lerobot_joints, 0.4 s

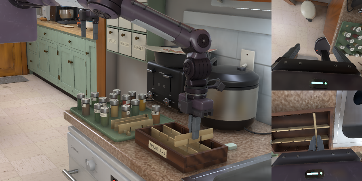R joints 85 72 -114 60 -63 12 84, 424 -609 88, 0 0 -100, -4 -100 0, 3. L joints 124 41 -126 98 -74 23 142, 510 241 292, 0 0 -100, 0 -100 0, 110. Torso joints 930. Base. Camera -370 -1468 527, 54 80 -25, 83 -55 1
{"right_j1.pos": 84.5, "right_j2.pos": 72.5, "right_j3.pos": -113.9, "right_j4.pos": 60.4, "right_j5.pos": -62.9, "right_j6.pos": 12.4, "right_j7.pos": 83.6, "right_grip.pos": 3, "left_j1.pos": 124.1, "left_j2.pos": 40.9, "left_j3.pos": -126.3, "left_j4.pos": 97.5, "left_j5.pos": -74.2, "left_j6.pos": 23.1, "left_j7.pos": 141.8, "left_grip.pos": 100, "t1.pos": 930.3, "forward.pos": 0.0, "left.pos": 0.0, "turn_left.pos": 0.0}

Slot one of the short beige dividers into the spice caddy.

{"right_j1.pos": 82.8, "right_j2.pos": 71.4, "right_j3.pos": -113.9, "right_j4.pos": 59.5, "right_j5.pos": -61.4, "right_j6.pos": 12.9, "right_j7.pos": 84.2, "right_grip.pos": 0, "left_j1.pos": 124.0, "left_j2.pos": 40.9, "left_j3.pos": -126.3, "left_j4.pos": 97.5, "left_j5.pos": -74.2, "left_j6.pos": 23.1, "left_j7.pos": 141.8, "left_grip.pos": 100, "t1.pos": 930.3, "forward.pos": -0.2, "left.pos": -0.1, "turn_left.pos": 0.0}
